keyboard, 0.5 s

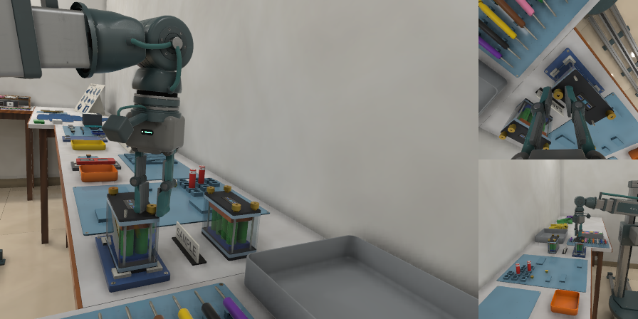R -115 170 473, 0 100 0, -98 0 21, 22. Base. Camera 1086, 2 19 98, 100 -9 0

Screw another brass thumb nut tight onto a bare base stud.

> q58
